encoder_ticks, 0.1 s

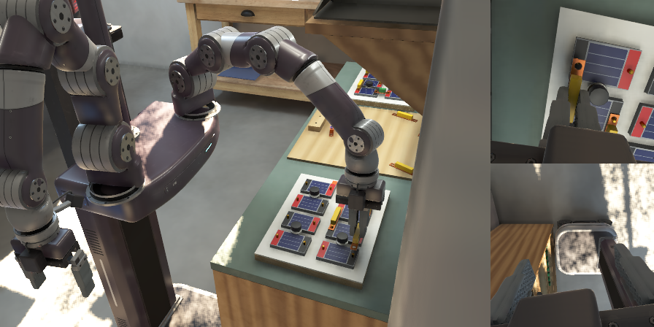R joints 80 -7 31 127 0 30 -1, 102 -423 158, 0 1 -100, -99 -17 0, 94. L joints -20 53 14 59 7 49 -75, 565 -17 81, 4 -12 -99, -100 1 -5, 11. Torso joints 730. Base. Camera 680 -792 782, -37 75 -56, 91 40 -7
2962,1966,2402,3492,2054,2384,2041,94,1822,2652,2210,2723,2131,2603,1190,11,730,0,0,2048

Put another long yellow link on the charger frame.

2962,1966,2402,3492,2054,2384,2041,94,1824,2664,2217,2721,2141,2587,1174,0,730,0,0,2048
